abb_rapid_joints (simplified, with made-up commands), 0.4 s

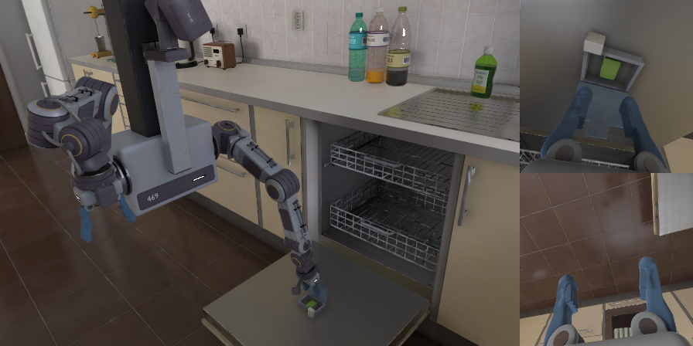R joints 161 -10 -46 88 -77 -69 33, 349 -301 928, 0 0 -100, 0 100 0, 72. L joints 71 4 -5 69 8 -1 88, 316 322 329, 1 24 -97, -100 -1 -1, 33. Torso joints 209. Base. Camera 1025 -491 1316, -68 59 -43, 68 73 -7
T_ROB_R: MoveAbsJ [161.0,-10.0,-46.4,88.4,-77.1,-69.1,32.7], v10, fine, tool0;
T_ROB_R: g_MoveTo 72.0;
T_ROB_L: MoveAbsJ [71.0,3.6,-5.1,68.7,7.6,-1.4,88.4], v10, fine, tool0;
T_ROB_L: g_MoveTo 33.0;
Set_torso [209.5];
Set_base [0.0,0.0,0.0];

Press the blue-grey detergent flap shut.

T_ROB_R: MoveAbsJ [161.2,-9.7,-46.0,88.1,-77.1,-69.5,33.0], v10, fine, tool0;
T_ROB_L: MoveAbsJ [74.2,3.3,-5.8,72.7,7.2,-1.2,89.1], v40, fine, tool0;
Set_torso [208.3];
Set_base [-0.1,0.1,0.0];
